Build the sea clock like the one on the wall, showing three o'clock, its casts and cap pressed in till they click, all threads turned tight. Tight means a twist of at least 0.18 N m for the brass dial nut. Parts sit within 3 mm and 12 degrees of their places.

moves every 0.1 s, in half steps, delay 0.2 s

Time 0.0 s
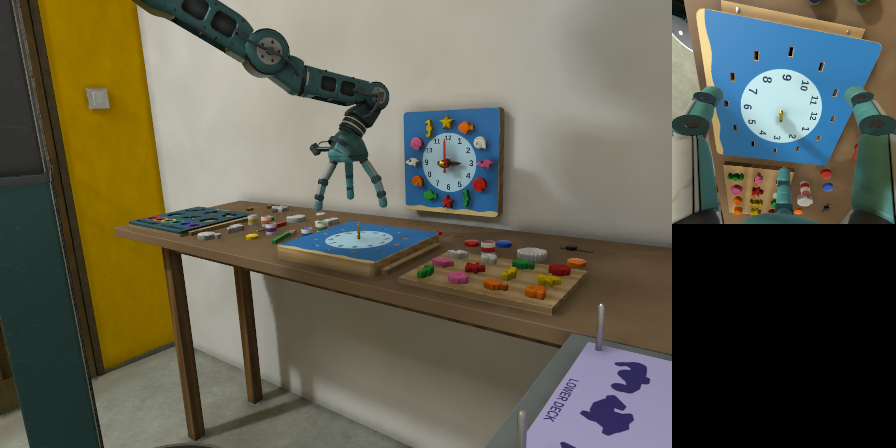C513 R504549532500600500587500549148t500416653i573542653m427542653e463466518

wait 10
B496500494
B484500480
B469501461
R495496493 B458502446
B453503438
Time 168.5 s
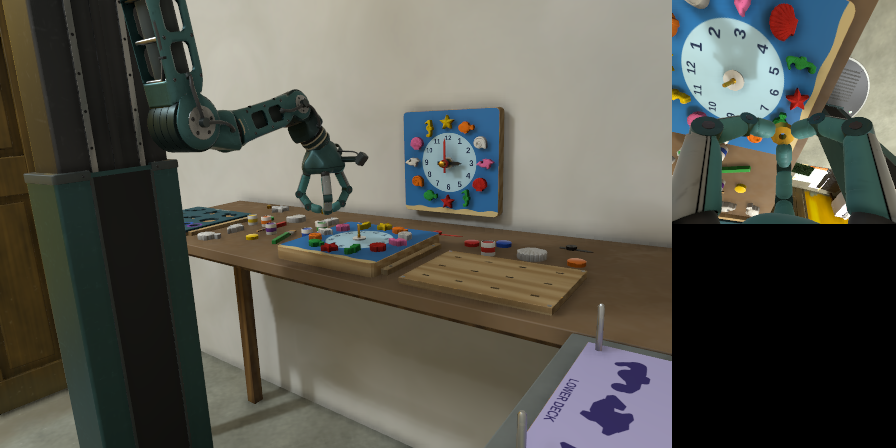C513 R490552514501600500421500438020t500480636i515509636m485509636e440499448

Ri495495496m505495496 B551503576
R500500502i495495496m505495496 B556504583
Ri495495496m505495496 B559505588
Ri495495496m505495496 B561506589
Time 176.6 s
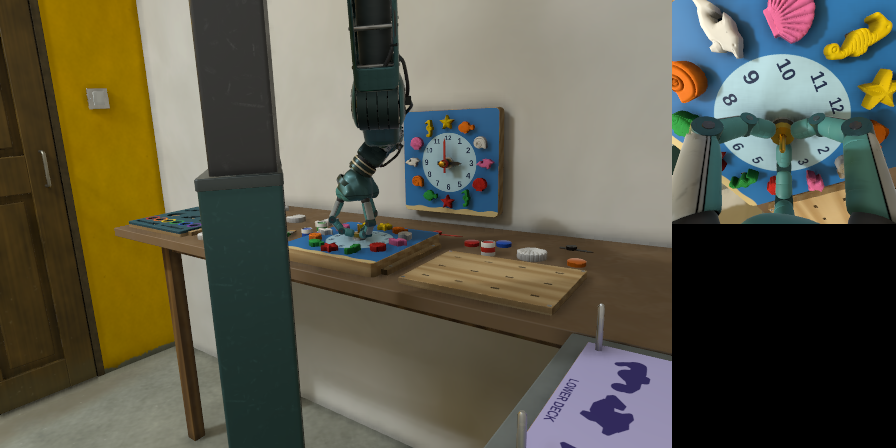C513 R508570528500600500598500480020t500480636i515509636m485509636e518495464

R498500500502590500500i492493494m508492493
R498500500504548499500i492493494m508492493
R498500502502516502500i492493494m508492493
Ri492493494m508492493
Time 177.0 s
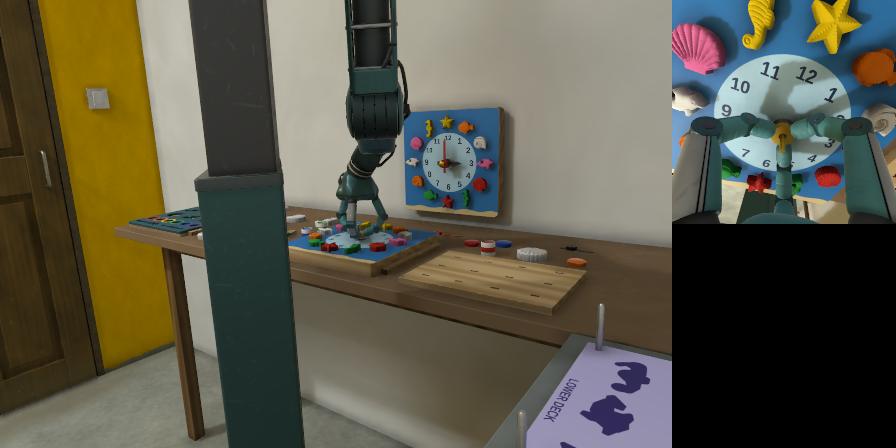C513 R508570528500600500563500422020t500481636i515509636m485509636e515498451

Ri492493494m508492493
Rt500503499i495496497m505496497
Rt500501500i499500500m501499500
Rt500499500i501500500m499500500
Rt500498500i502501500m499501500
Rt500497499m498501499
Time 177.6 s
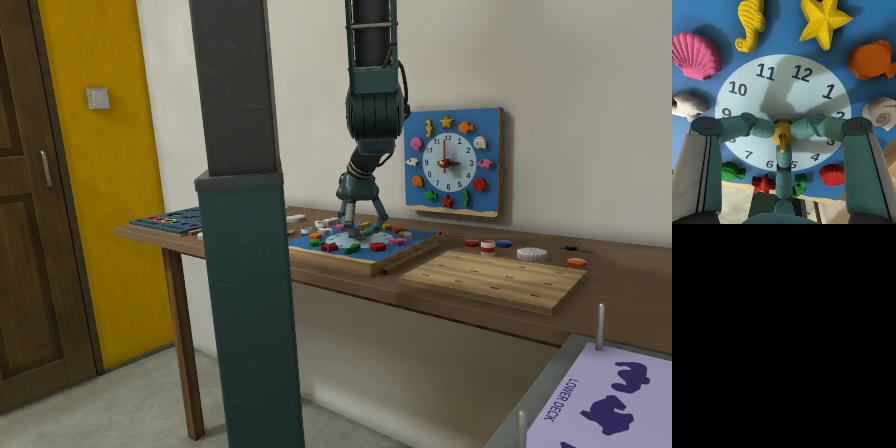C513 R508570528499600501561501420021t500480636i516509636m484509636e515498449

R500500500i502501500m498501500
hold
Rm499501500
R502502498498480498500
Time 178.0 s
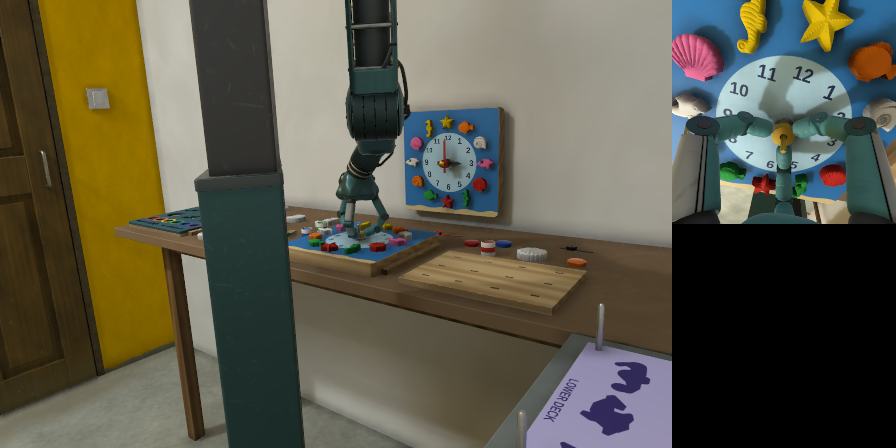C513 R508570528499600501561501421026t500477635i518510636m482510636e515498449

R502502498498440498500t500500501i501501500m499501500
R502500502500406500500
R501498504500392502500i502501500
R501500504500390500500
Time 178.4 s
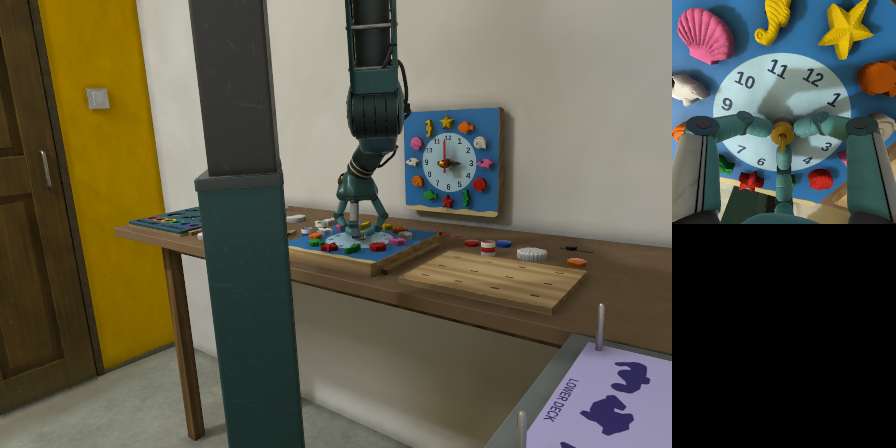C513 R508570528500600500580500440028t500477636i519511636m481511636e515498452

R498500502500390500500
R498500502498390500500
R498498502498390500500
R500498502500390500500
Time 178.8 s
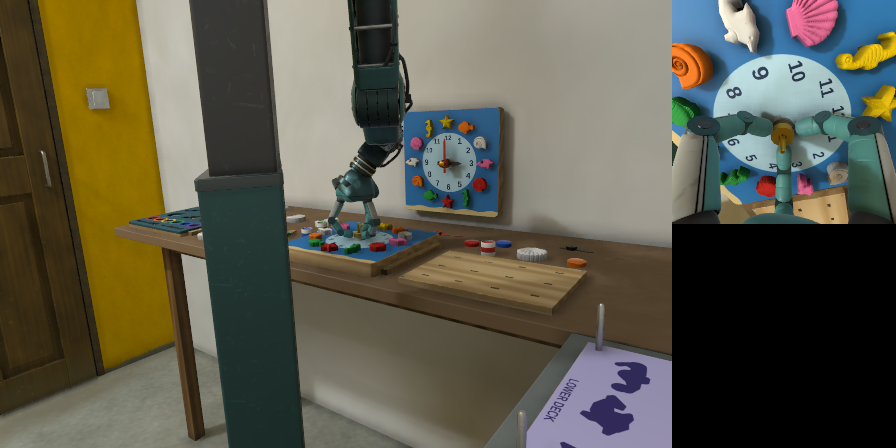C513 R508571528500600500599500514029t500477636i520512636m480511636e518494466

R500500500500392500500
R498500500498392500500
R496498501498392500500
R498498500500390500500
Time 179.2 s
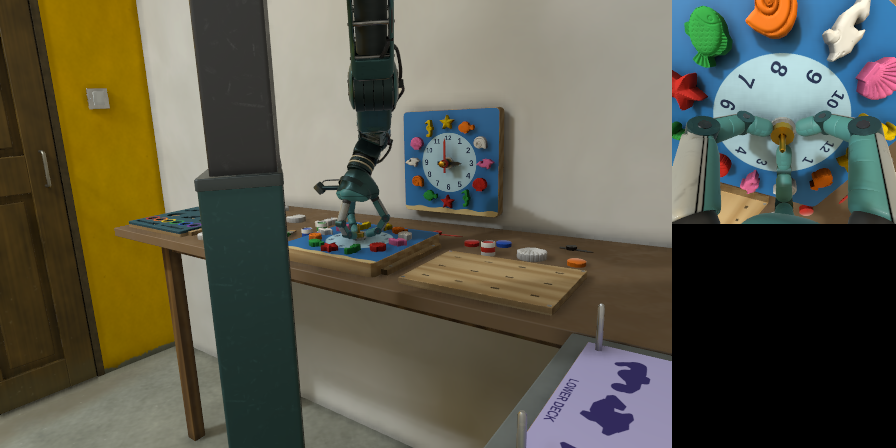C513 R508571528500600500560500580029t500477636i520512636m480511636e517487481

R498500500500390500500
R498500498500392500500
R498498500500392500500
R498500498500392498500
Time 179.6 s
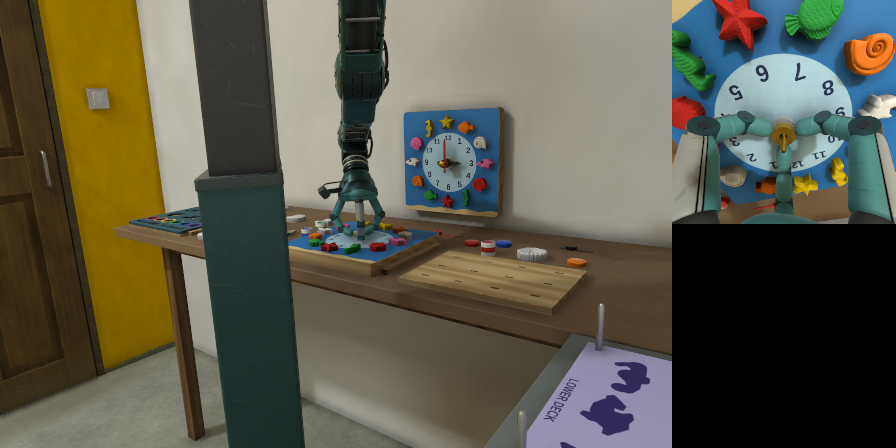C513 R508571529500600500485500599029t500477636i520512636m480511636e511482488

R498500498500390498500
R500500498502390500500
R500500498502390500500
R499500496500392500500
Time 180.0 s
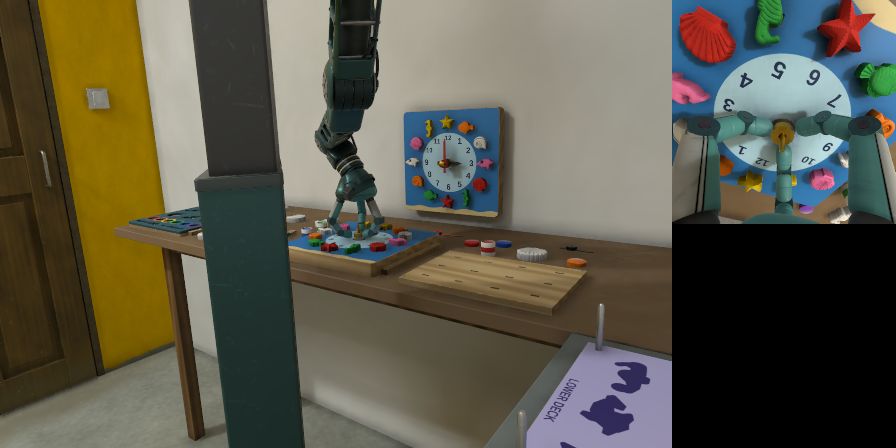C513 R508570529500600500420500560029t500477636i520512636m480511636e506486481

R499500496500392500500
R502500498500392500500
R502500498502390500500
R502500498502390500500
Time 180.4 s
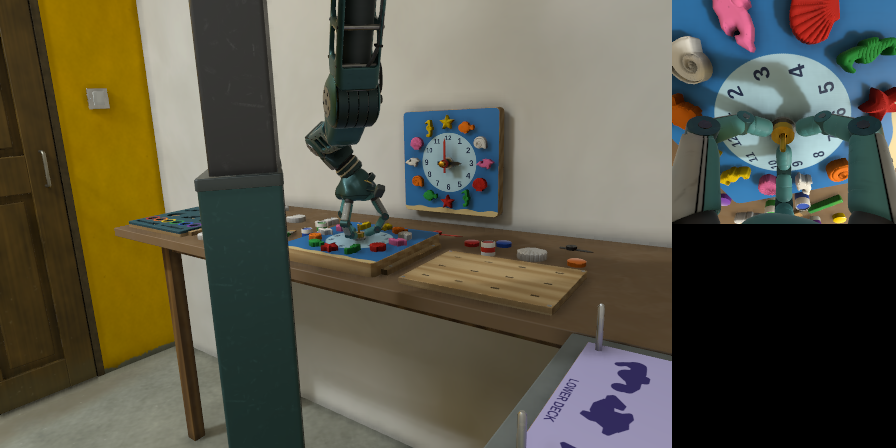C513 R508570528499600500401499486029t500477636i520512636m480511636e506493466

R501502496500392500500
R502500500502412500500
R500500502502452500500
hold
